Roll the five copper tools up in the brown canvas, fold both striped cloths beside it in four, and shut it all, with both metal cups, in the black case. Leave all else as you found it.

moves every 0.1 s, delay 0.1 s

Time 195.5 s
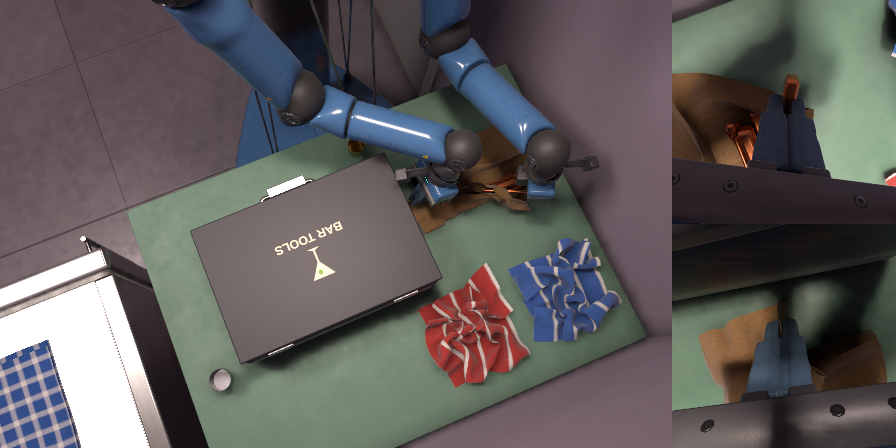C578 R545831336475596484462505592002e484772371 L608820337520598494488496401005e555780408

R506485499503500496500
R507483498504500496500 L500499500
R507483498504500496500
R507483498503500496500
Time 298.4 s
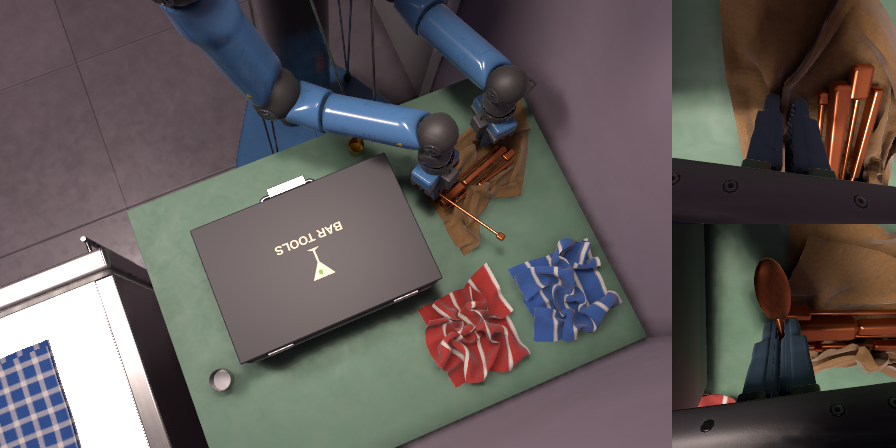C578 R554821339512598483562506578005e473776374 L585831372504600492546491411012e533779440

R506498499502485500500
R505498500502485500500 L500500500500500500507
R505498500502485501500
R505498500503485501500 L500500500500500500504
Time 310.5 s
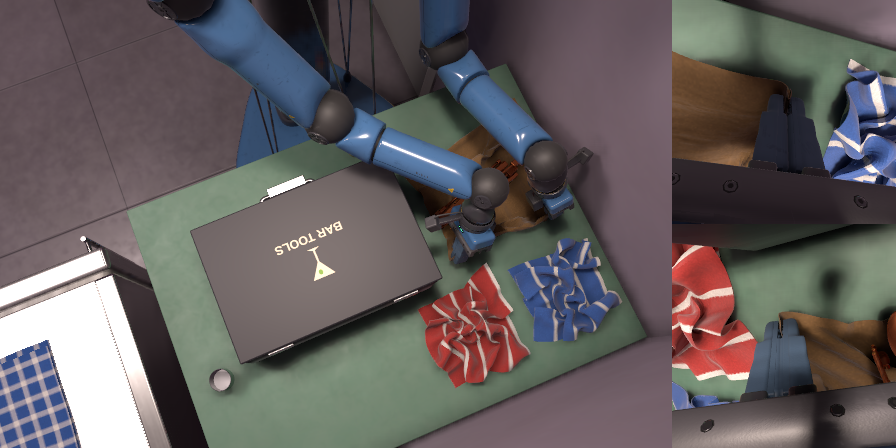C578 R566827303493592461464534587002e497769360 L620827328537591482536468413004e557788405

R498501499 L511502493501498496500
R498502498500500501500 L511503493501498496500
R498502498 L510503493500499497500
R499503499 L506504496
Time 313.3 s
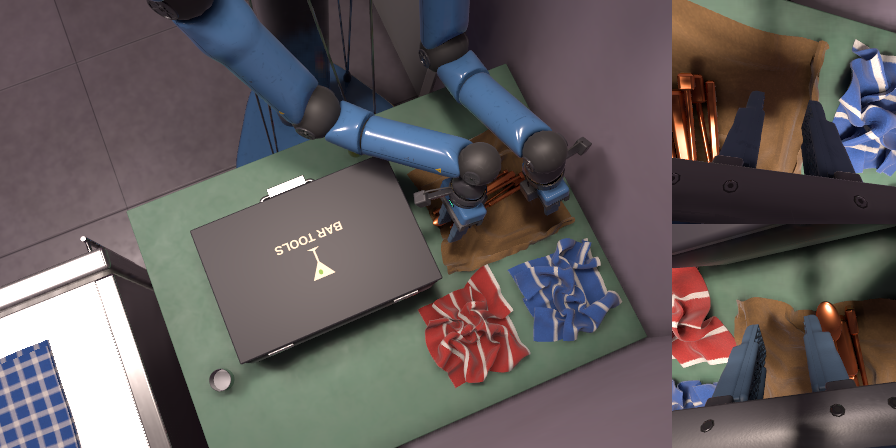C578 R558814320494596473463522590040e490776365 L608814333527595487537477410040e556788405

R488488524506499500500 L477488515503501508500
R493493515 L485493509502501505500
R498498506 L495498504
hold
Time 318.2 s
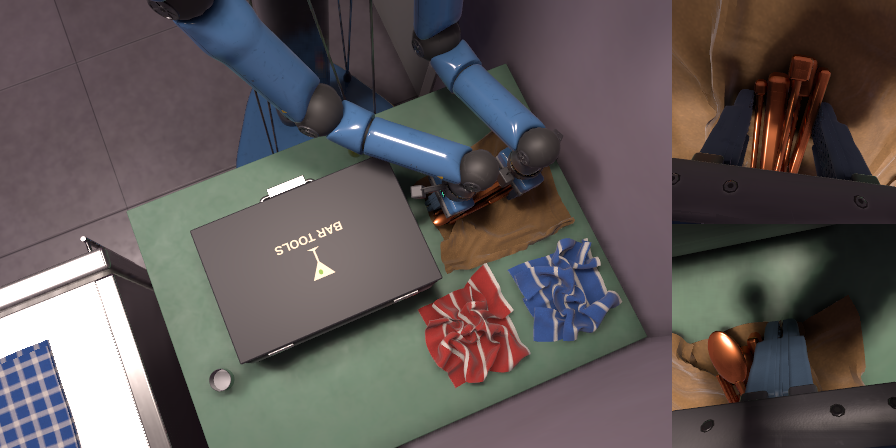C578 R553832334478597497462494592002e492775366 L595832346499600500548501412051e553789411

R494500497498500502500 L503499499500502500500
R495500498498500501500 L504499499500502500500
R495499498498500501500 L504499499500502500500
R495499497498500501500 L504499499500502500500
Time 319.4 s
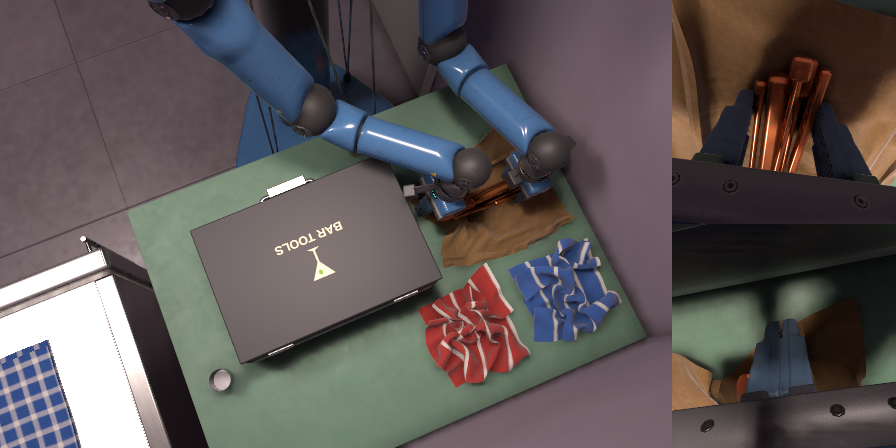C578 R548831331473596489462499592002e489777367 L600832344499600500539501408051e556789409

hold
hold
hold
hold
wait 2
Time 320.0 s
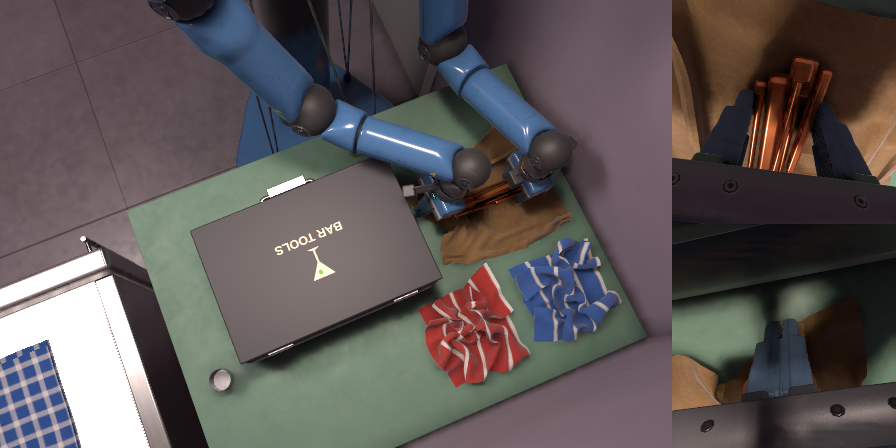C578 R548831331473596489461500592002e489777367 L600832344499600500539500408051e556789409

hold
hold
hold
hold
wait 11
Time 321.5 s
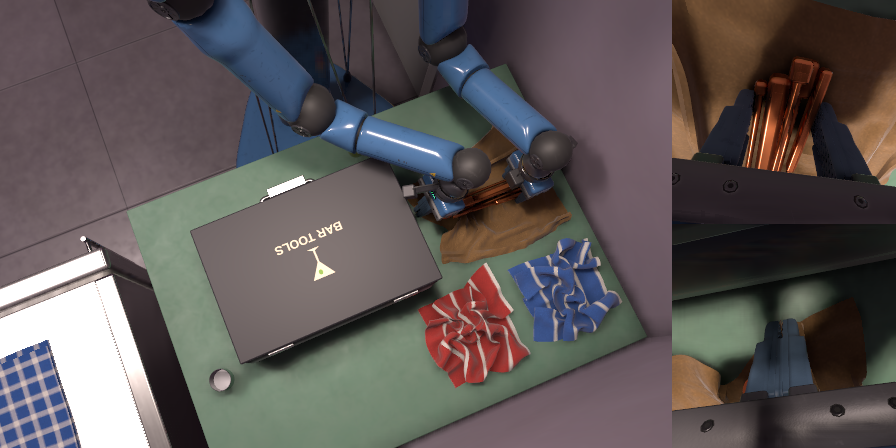C578 R547831331473596489462500592002e489777367 L600832344499600500540500408051e556789409

hold
hold
hold
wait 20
R499499501500500500510 L500499500500500499506
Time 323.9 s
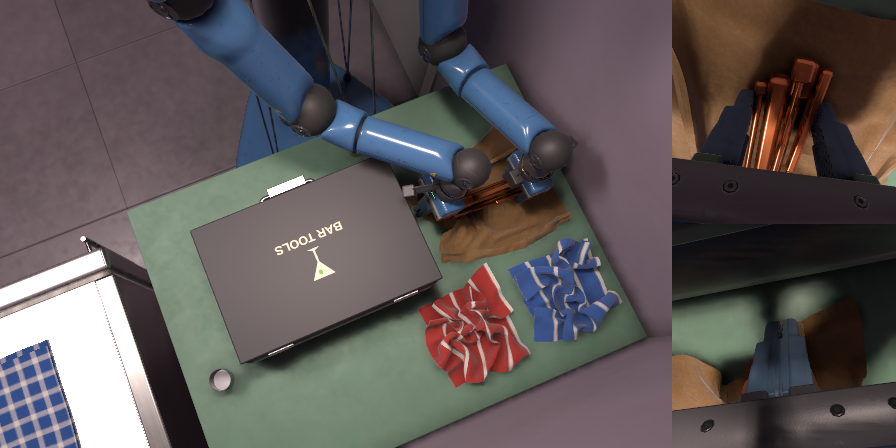C578 R547831331473596489462499592002e489777367 L600832344499600500540500408051e556789409

R499499501500500500506
R499500500500500500510 L500499500501500500510
L500500500501500500505
L500500500
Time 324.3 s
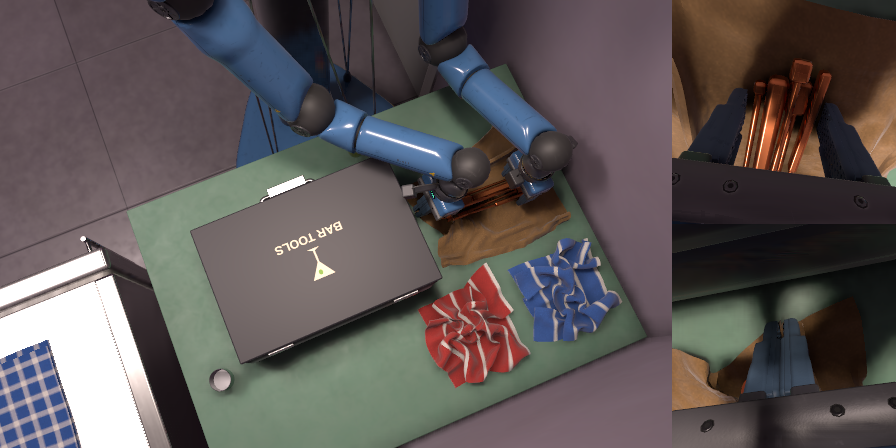C578 R547831331473596489461499592007e489777367 L600832344499600501540501408061e556788408

hold
hold
hold
R500499500500500500506 L500500500499499500508
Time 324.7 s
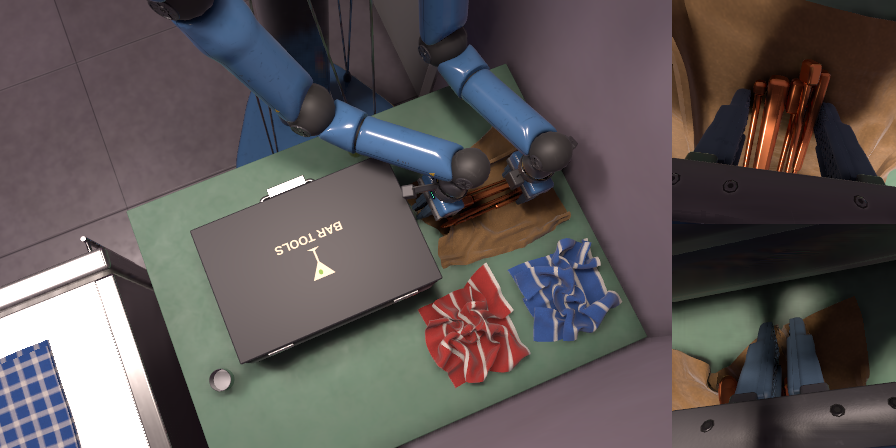C578 R547831331473596489461499592012e489777367 L600832344500600501540501408056e556788408

hold
L499500500500500500500
hold
hold
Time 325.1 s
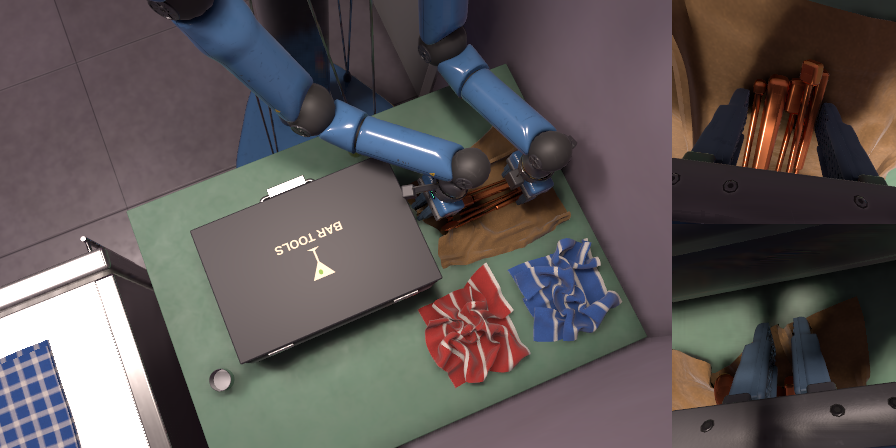C578 R547831331473596489461499592018e489777367 L600832344500600500540500408064e556789409

hold
R501498501499500500500 L500497501
R503490501497500497500 L500489500498501499500
R505482501496500495500 L500482500495501498500
R505480501495500495500 L500479500495501498500
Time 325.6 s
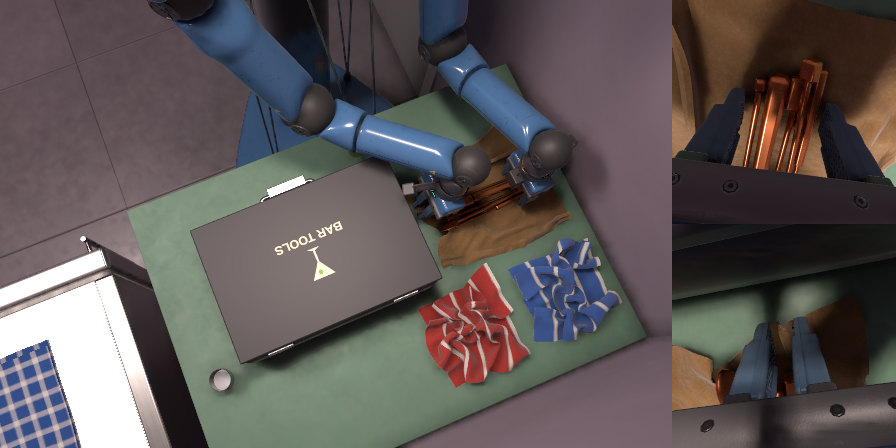C578 R548828331476596486461503592018e488778368 L600829344501600498539498408064e555789410

R505480500495500495507 L501480499496501498492
R509484493497500496500 L507484494498500497500
R513488486499500497515 L512487490500500496484
R515489482 L513489488501500495500
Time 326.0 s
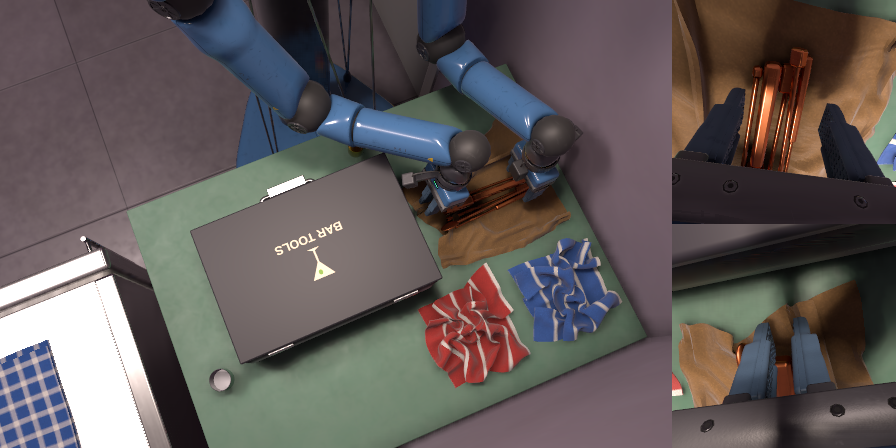C578 R552820329483597481462511592026e489777367 L602820343505600493539491408057e556788408

R514489482499500499507 L513490488501500495490
R513488483499499498500 L512489489501500496500
R512489486499499498500 L511489491501499496500
R507493492 L506493495
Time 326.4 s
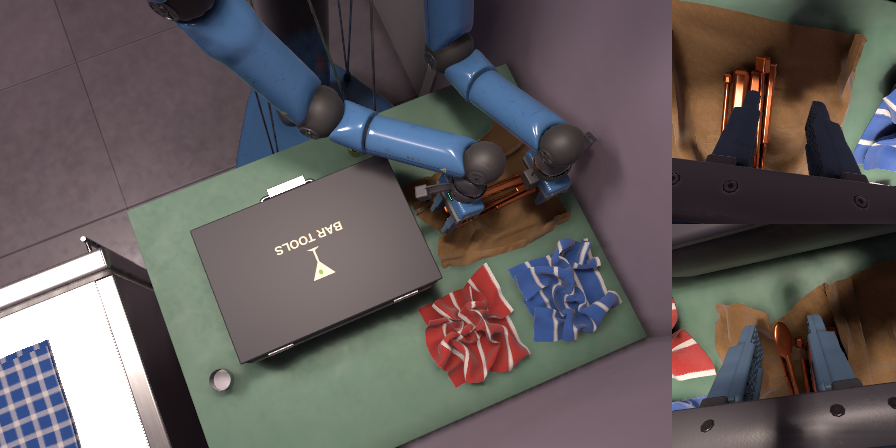C578 R558816321485597480462513591040e495772363 L608816337512599494538490408040e560786402

hold
R500500500
R500500500
R500501500 L500501500
R500505500e499506500 L500506500e500506500
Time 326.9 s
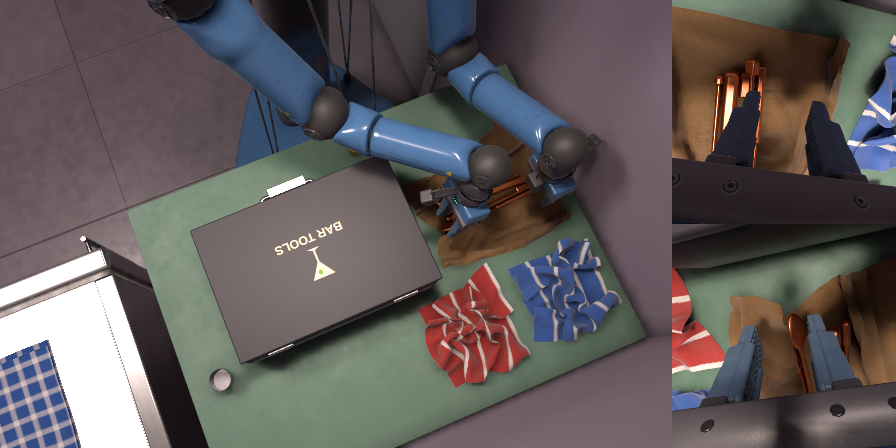C578 R559815320486597480462514591040e495772363 L609815337513599495539490408040e560786401

R500513500e499514500 L500513500e500513500
R500517500e499519500 L500517500e500518500
R500515500e500517500 L500515500e500517500
R500509500e500510500 L500508500e500510500
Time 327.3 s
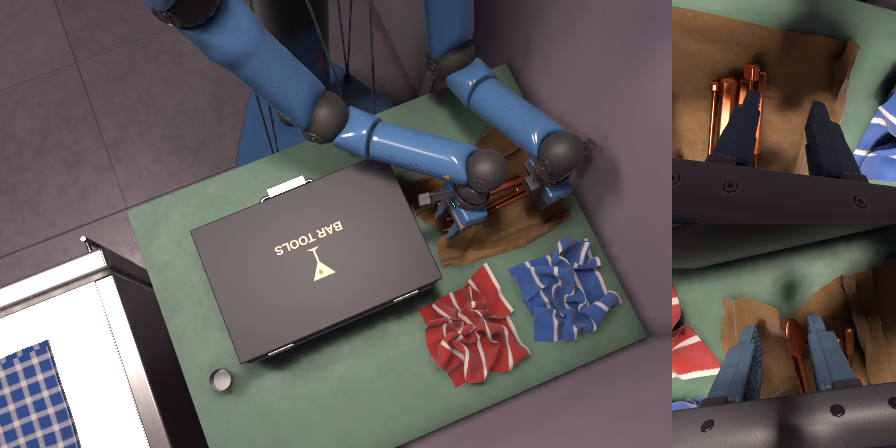C578 R559822320485597480462513591040e495779363 L609822337513599495539490408040e560793401

L500502500
hold
hold
hold
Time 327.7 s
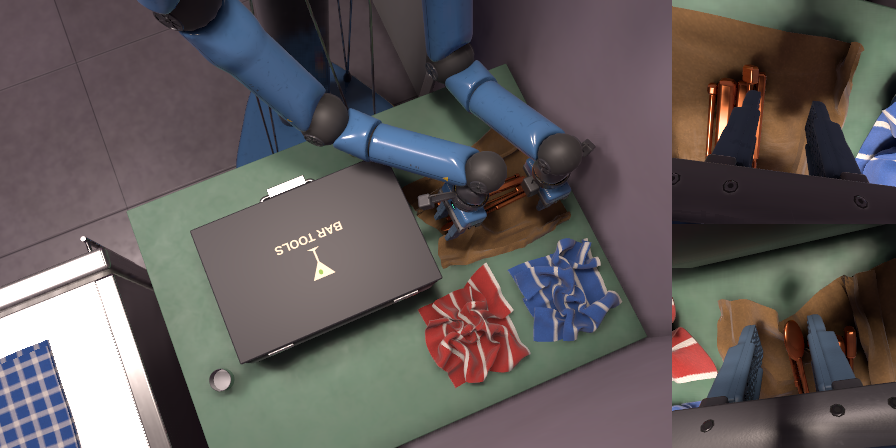C578 R559822320486597479462514591040e495779363 L609822337513599495539490408040e560794401

R501501499 L501501499
R507504491503500500500 L505504492502500500500
R513507482506500500500 L509507485505500501500
R517508478508500500500 L510508481506500501500
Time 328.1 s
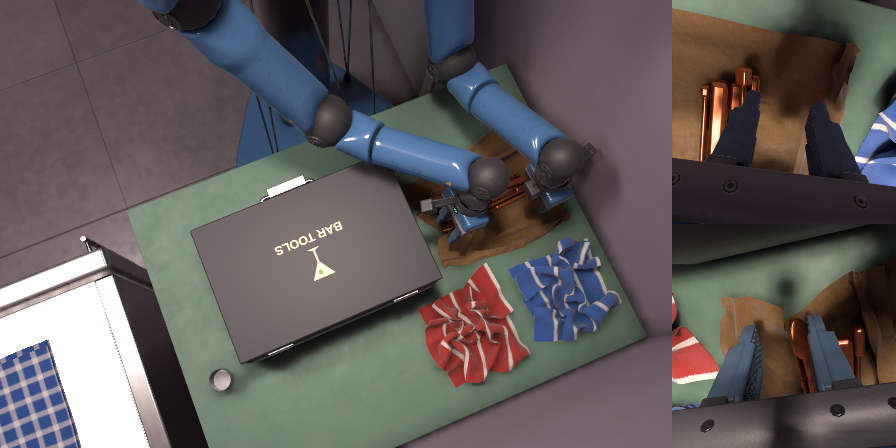C578 R562824316485598484462509592040e499775359 L611824333512599498539494408040e562792397

R517509477508500500497 L510509480505501501497
R516508479507500500500 L510508482505501501500
R515507482506500500500 L509507485504500501500
R510507487504500499497 L506507489503500501500
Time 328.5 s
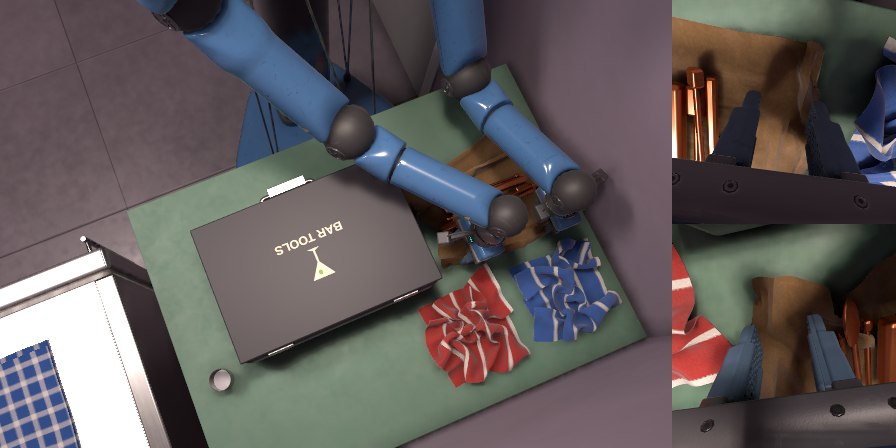C578 R569828306484599495462498592038e509760348 L615828325511599506538502408040e568787388

R504508494 L503509495501500500500
R501511497 L501510497
R501511498 L500511499
R501507499 L501507499
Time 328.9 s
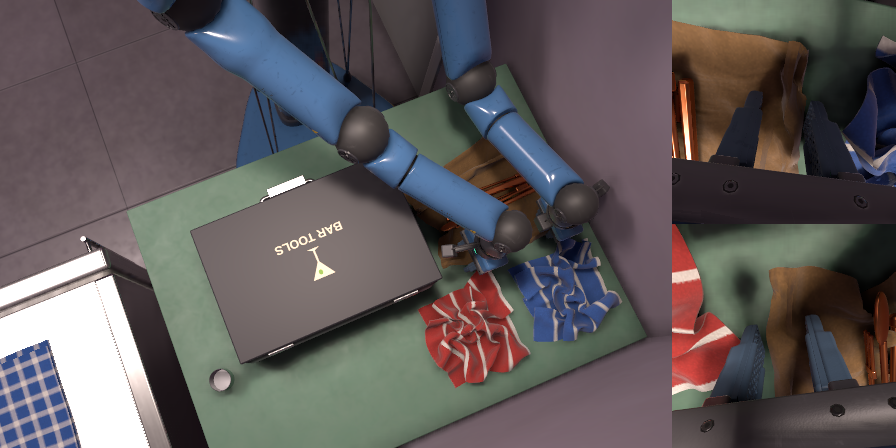C578 R570832304485599497462497592037e513753345 L616832323511599507538503408037e568786386

R500503499 L500503500
L500502500
hold
R500502499500500500497 L500502500500500500496
R500502500
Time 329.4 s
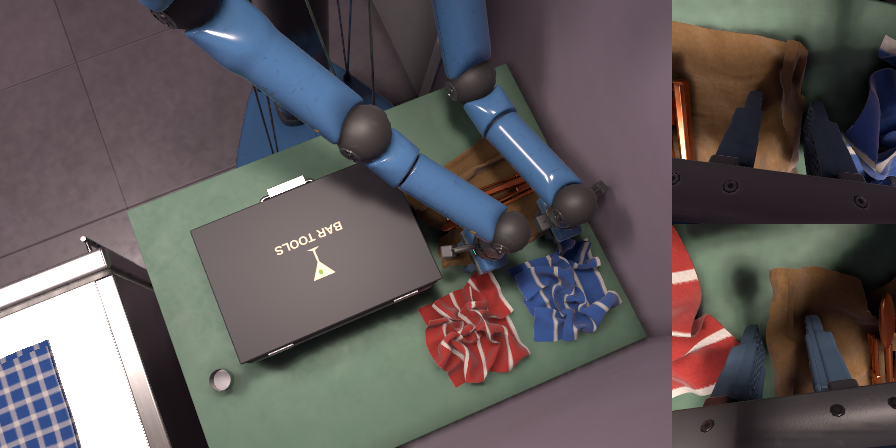C578 R570833304485599497462498592037e513752345 L616833323511599507538502408037e568786386

R499502501500500501493 L500502501500500500490
R499502502 L500502502
R499502503500500500495 L499502503500500500497
R498502503 L499502504
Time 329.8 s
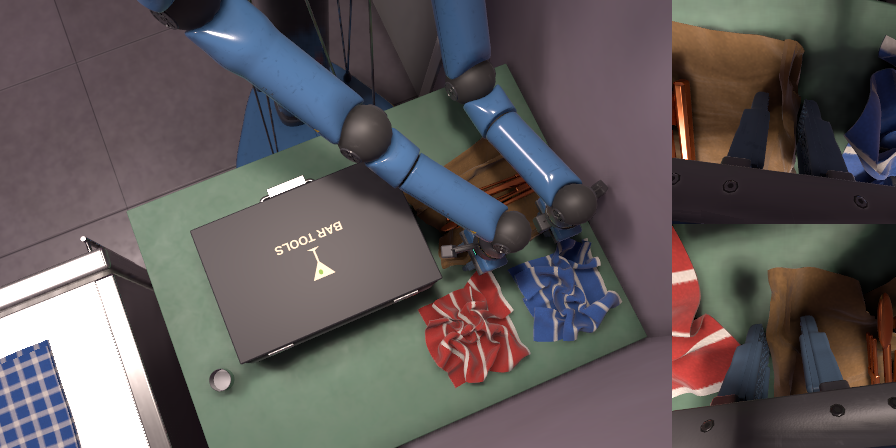C578 R570833305485599497462497592025e513753345 L616833323511599507538502408024e568787387

R498502503500500500496 L499502503500500500496
R498502503 L499502503
R499502503500500501496 L499502503501500500496
R499502503 L499502503
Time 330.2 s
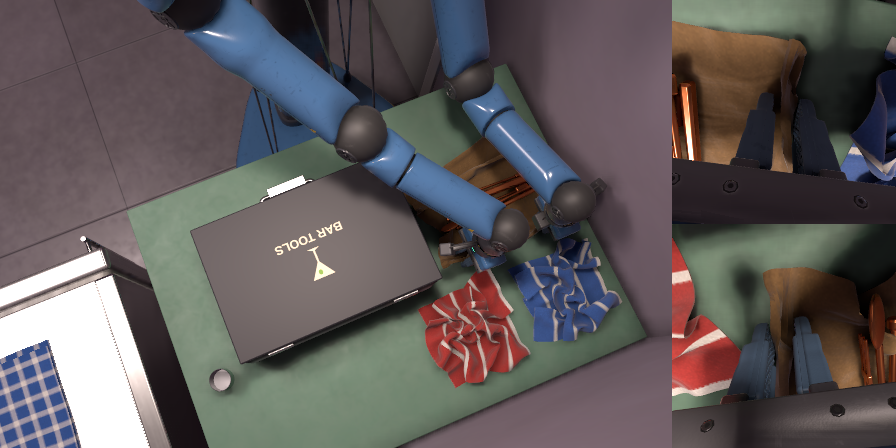C578 R570833306485599497462498592016e511756346 L616833325511599507538502408016e568787388

R498502503500500500497 L499502502500500500497
R498502503 L499502503
R498502503500500500487 L499502503500500500487
R498502504 L499502504
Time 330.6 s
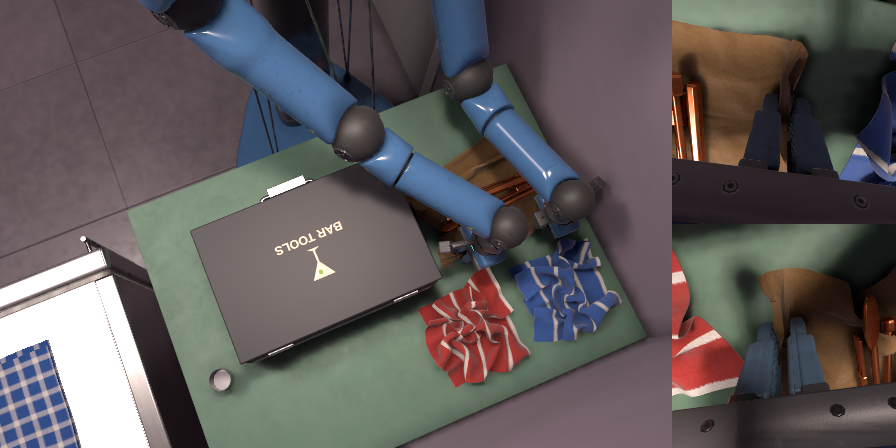C578 R570833307486599497462498592007e510758347 L615833326511599507538502408007e567788388

R498502505500500501500 L499502504
R498502504 L499502504
hold
hold
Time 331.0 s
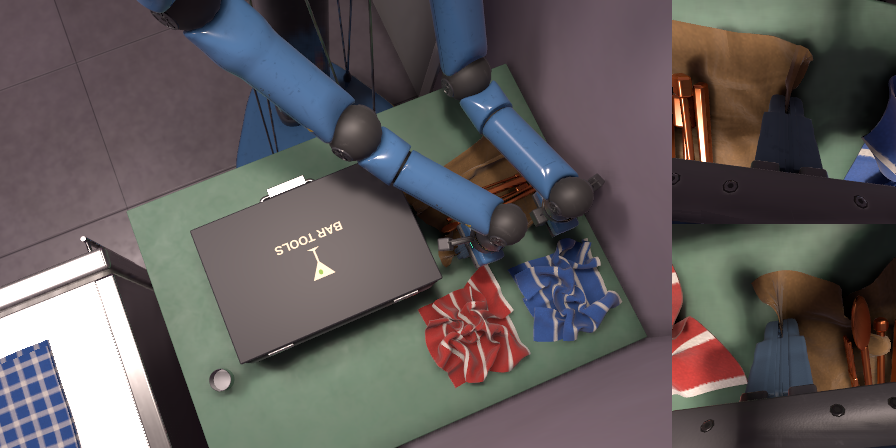C578 R569833308485599496462498593002e509760348 L615833327511599507538502408002e567788389

hold
R498497502497500499500 L500497502497500499500
R497493503494500498500 L500493504495500498500
R497490504493500498500 L499489505493500497500
